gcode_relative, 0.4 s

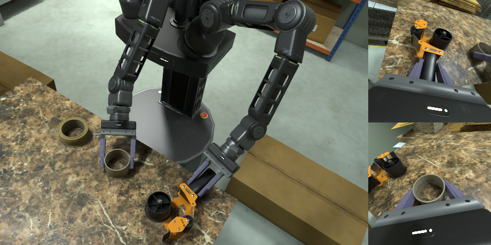R 624 183 27, 69 46 -56, 56 -83 0, 82. L 545 439 32, 73 -25 -63, -26 -96 8, 40. Camera 1024 563 930, -59 -25 -77, -52 85 12

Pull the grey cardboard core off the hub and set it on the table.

T1 G91 G1 X-0.1 Y0.4 Z-0.2 A0.0 B0.0 C0.0 S80.4
T2 G91 G1 X-2.0 Y11.5 Z0.1 A0.0 B0.0 C0.0 S0.3
